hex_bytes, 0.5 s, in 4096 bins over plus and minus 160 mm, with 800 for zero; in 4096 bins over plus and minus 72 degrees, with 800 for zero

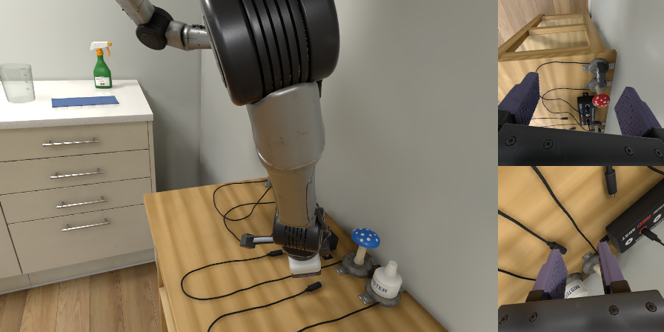R 149 464 508, 25 84 47, -10 -46 88, 40. L 32 284 1033, 7 100 -5, 99 -6 15, 94. Base. Camera 1375, 4 45 89, 100 -8 0

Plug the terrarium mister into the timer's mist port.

8306A485F9BA81E51691F800800800800800800000800800800
